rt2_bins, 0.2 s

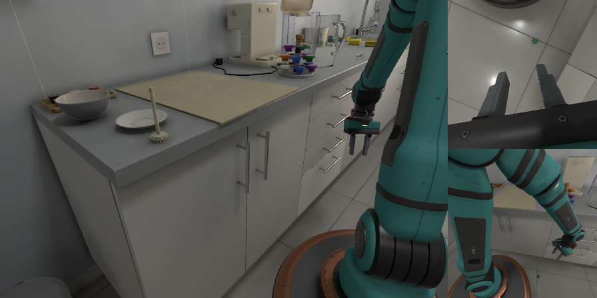R 235 -469 599, -13 23 -97, 87 50 0, 37. Camera 109 511 1085, 55 -69 -47, -79 -61 -3

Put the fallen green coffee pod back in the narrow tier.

0 130 133 84 134 131 110 169
